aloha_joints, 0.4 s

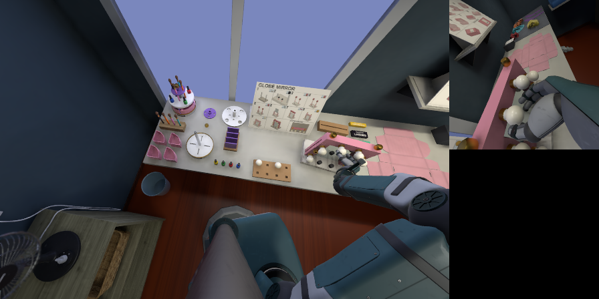R joints -35 47 114 -37 97, 556 388 238, 23 89 -38, 83 -39 -41, 44, tips 15 17 124, 24 76 126, 6 76 125. Torso joints 766. Base. Head 80 67. Camera -50 231 913, 7 38 -92, 99 -17 0
[-0.613, 0.813, 1.995, -0.651, 1.686, 0.46, 0.015, 0.017, 0.124, 0.024, 0.076, 0.126, 0.006, 0.076, 0.125, 0.766, 0.000, 0.000, 0.000, 1.398, 1.169]

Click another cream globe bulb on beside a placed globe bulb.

[-0.649, 0.690, 2.184, -0.691, 1.332, 0.46, 0.015, 0.017, 0.124, 0.024, 0.076, 0.126, 0.006, 0.075, 0.125, 0.766, 0.000, 0.000, 0.000, 1.397, 1.169]
